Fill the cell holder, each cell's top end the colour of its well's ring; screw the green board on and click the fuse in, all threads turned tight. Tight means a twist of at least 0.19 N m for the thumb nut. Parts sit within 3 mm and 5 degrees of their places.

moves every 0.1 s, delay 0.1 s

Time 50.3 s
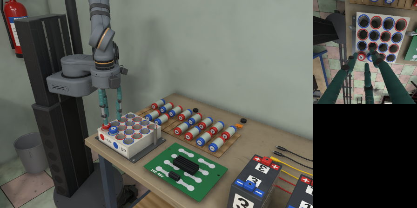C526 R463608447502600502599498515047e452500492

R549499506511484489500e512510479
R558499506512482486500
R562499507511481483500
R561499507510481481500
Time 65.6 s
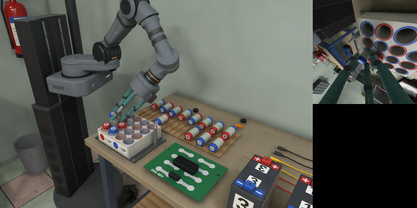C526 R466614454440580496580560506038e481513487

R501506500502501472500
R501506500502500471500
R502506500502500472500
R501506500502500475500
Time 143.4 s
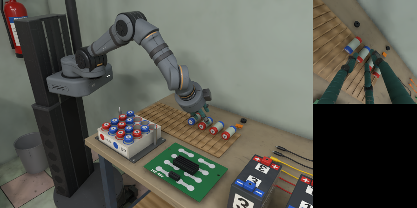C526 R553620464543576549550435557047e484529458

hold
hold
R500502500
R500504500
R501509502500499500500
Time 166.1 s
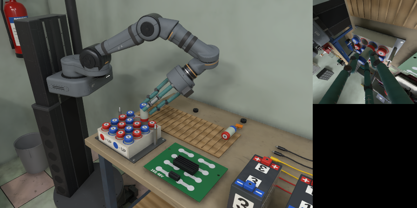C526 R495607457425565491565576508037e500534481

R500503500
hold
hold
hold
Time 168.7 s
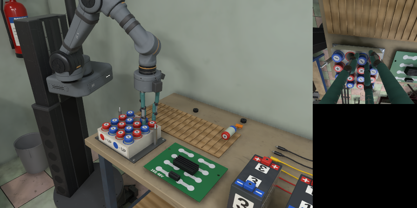C526 R495618456498600499599502512038e453508473

hold
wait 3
R502500500500498499510
R502500500501497499509
hold
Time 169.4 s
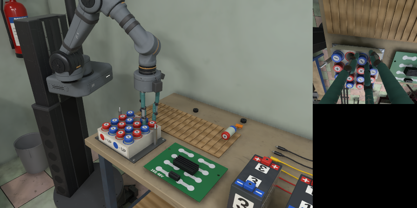C526 R496618457498600499599502514043e453508473

R499499499500499500500
R499495500
R501488501
R507479499501499499500
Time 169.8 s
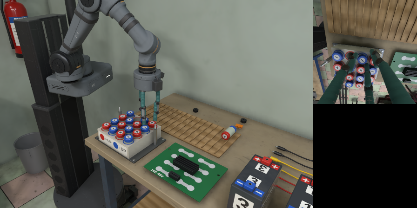C526 R496616457499600499599501515047e452507473

R514475498503497497500
R527482496505493494500
R540491495506490491500
R551497493507488489500
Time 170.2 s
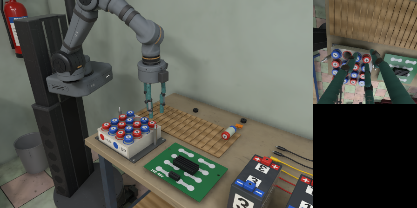C526 R507608455507600506597492524047e453508471

R556499492508487487500
R557499493508486485500
R557499492507486484500
R557499492506487483500
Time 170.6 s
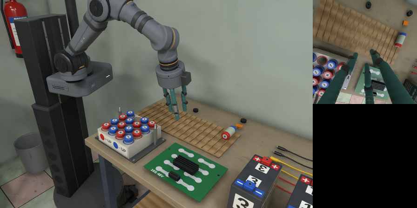C526 R531607452523595520586470541047e465517463

R557500492505487483500
R557504492504488483500e524539481
R557509492504489482500e526545480
R554517492504489482500
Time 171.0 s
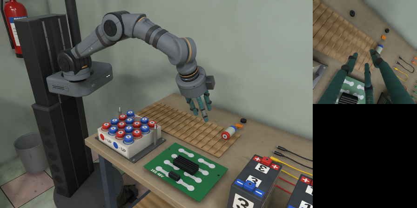C526 R555608449540586533568448553047e477534455

R550523493503491484500
R538525496502494487500
R524522497501496491500
R511514497
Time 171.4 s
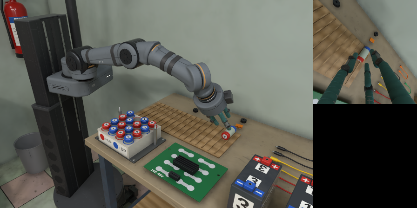C526 R571618447550576542551436557047e487553451

R505508499
R502504500499501499500
hold
hold
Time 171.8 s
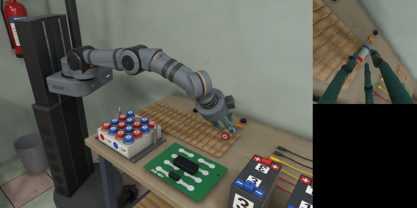C526 R572620447551576541550435558047e487555450

hold
R501502500
R501503500
R501508501
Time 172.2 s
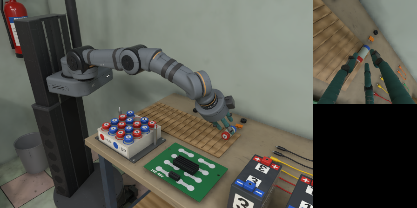C526 R573621447551576541550435558047e487555451

R502512502
R503515502
R503514502
R502510501
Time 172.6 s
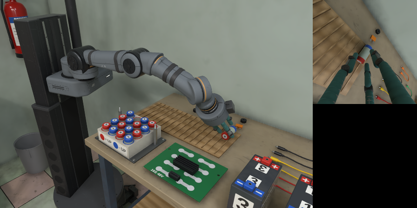C526 R574627448551576541550435558047e489559451

R501505500
R500502500
hold
hold
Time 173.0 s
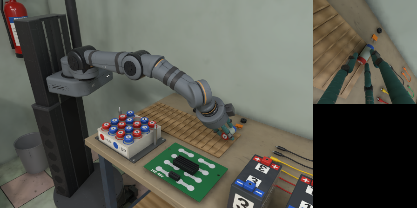C526 R574628448551576541550435558047e489560451

hold
R500500500501501501481
R500501500502502501500
R500501500500501500500
R500500500499499499500
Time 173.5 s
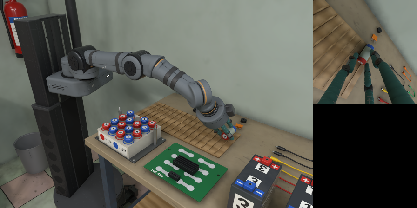C526 R574628448551575541551435556039e489560451

R500500500499498499500
hold
R500496500
R499491500500500501500
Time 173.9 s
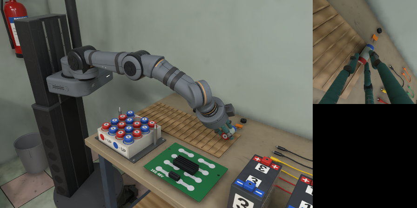C526 R574628448551576541550435558038e489560451

R495477502500501503500
R489464503500502507500
R476452505499503515500
R464449507499505522500
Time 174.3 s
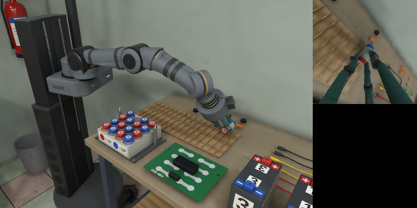C526 R570617449546579539556439557038e488547453

R456456510498506527500
R450467511496508530500
R448483512494509531500
R447495512493509531500
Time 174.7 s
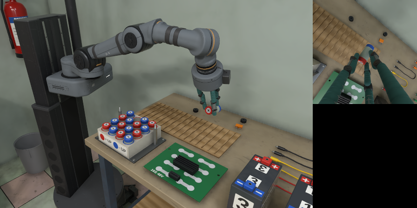C526 R552599452516594531580469551038e491535463

R446502511492510530500
R446504510490510530500
R445504511488509529500
R445504511486509528500
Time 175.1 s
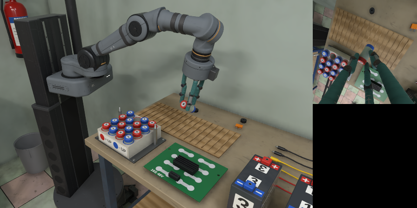C526 R529600456479596519591513539038e493528472

R444504511485509527500e501492518
R444504510483509527500
R445503508482508526500
R449503509482507524500
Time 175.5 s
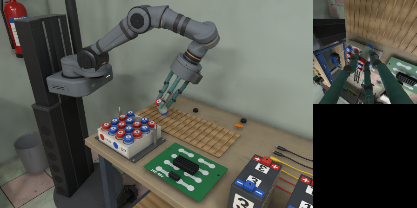C526 R505602460445584502582554518038e493525480

R458503508485505519500
R468504505489503514500
R481509502493502508500
R492513501497501504500
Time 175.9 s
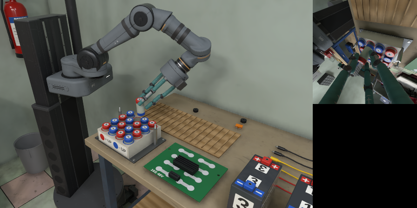C526 R489603463426567491567574500038e494526483

R498511501
R500506500
R500502500
hold
